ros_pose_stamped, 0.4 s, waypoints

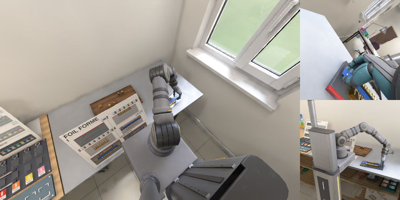R 286 -343 28, -7 13 -99, -99 -11 5, 17, tips 13 24 104, 20 54 106, 5 55 105. Base. Head -34 58. Camera -3 119 766, 44 -30 -84, -57 -82 0
pose: {position: {x: 0.2860, y: -0.3430, z: 0.0281}, orientation: {x: -0.742, y: 0.667, z: 0.067, w: 0.025}}
gripper: {position: 0.0173}
thumb: {thumb_x: 0.0125, thumb_y: 0.0245, thumb_z: 0.1039}
index: {index_x: 0.0198, index_y: 0.0540, index_z: 0.1055}
middle: {middle_x: 0.0048, middle_y: 0.0546, middle_z: 0.1048}
base: {forward: 0.0000, left: 0.0000, turn_left: 0.000}
head: {pan: -0.602, tilt: 1.005}

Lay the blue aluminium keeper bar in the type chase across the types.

pose: {position: {x: 0.2856, y: -0.3423, z: 0.0257}, orientation: {x: -0.741, y: 0.667, z: 0.066, w: 0.020}}
gripper: {position: 0.0208}
thumb: {thumb_x: 0.0125, thumb_y: 0.0221, thumb_z: 0.1041}
index: {index_x: 0.0198, index_y: 0.0564, index_z: 0.1059}
middle: {middle_x: 0.0048, middle_y: 0.0573, middle_z: 0.1054}
base: {forward: 0.0000, left: -0.0004, turn_left: 0.000}
